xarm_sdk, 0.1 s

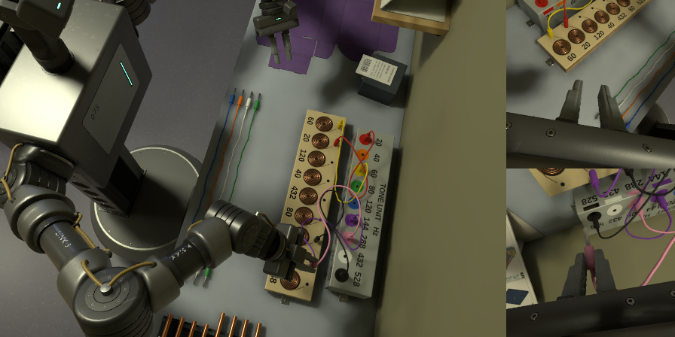R 668 -233 209, 70 0 -72, 5 100 5, 13. L 478 300 212, 39 -55 -74, -82 -57 0, 22. Base. Camera 572 -389 1138, -9 35 -93, 97 26 0
right.set_servo_cartesian([668.1, -232.6, 208.5, 176.2, 44.1, 174.3])
right.set_gripper_position(97)
left.set_servo_cartesian([477.7, 300.3, 211.8, -179.8, -42.2, -55.2])
left.set_gripper_position(174)
base.move(0.0, 0.0, 0.0)

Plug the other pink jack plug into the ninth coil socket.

right.set_servo_cartesian([679.0, -255.8, 165.1, 179.4, 48.8, 179.5])
right.set_gripper_position(0)
left.set_servo_cartesian([478.2, 299.9, 211.4, -179.8, -42.1, -55.2])
